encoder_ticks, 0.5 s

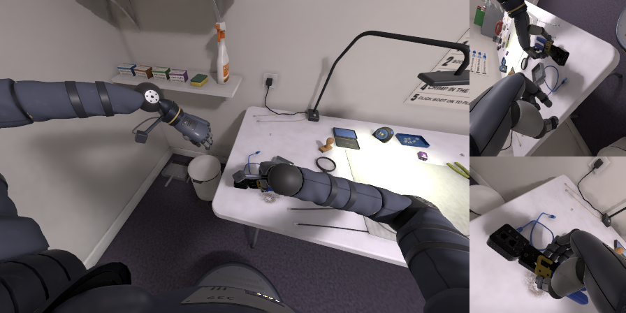R joints 58 29 -75 128 28 -100 78, 435 -43 826, 0 0 -100, 100 9 0, 34, tips 17 25 124, 21 74 125, 4 74 125, -12 80 122, -28 71 109. L joints 117 56 -125 108 -52 44 102, 506 187 913, 35 -2 -94, 21 98 6, 8, tips 15 -30 124, 15 -64 126, 7 -44 74, -10 -40 66, -21 -39 59. Torso joints 604. Base. Head 9 49. Camera 128 12 1313, 65 10 -75, 15 -99 0
2703,2384,1191,3507,2370,914,2940,34,17,25,124,21,74,125,4,74,125,-12,80,122,-28,71,109,3384,2690,629,3280,1452,2543,3210,8,15,-30,124,15,-64,126,7,-44,74,-10,-40,66,-21,-39,59,604,0,0,2048,2147,2603

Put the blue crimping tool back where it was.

2712,2671,1248,3512,2550,1242,2620,19,18,58,110,20,48,117,4,63,121,-12,76,121,-28,71,109,3384,2691,628,3281,1451,2543,3209,8,15,-30,124,15,-63,126,7,-44,74,-10,-40,66,-21,-39,59,604,0,0,2048,2148,2603
